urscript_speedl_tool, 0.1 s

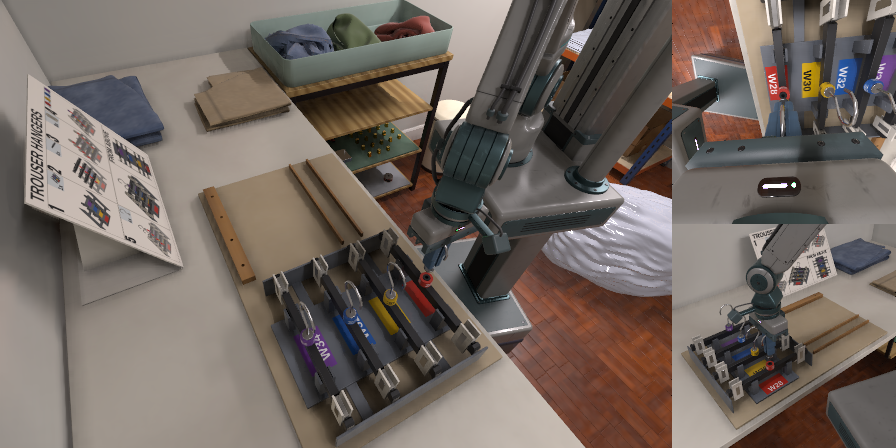R 185 501 368, 0 100 0, -88 0 -47, 4. Base. Camera 647, 3 75 66, 100 -4 0

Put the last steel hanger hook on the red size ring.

speedl(in_tool([-0.001, -0.009, 0.008, 0.00, 0.00, 0.00]), a=5)
rq_move(255)
set_base([0.000, 0.000, 0.00])
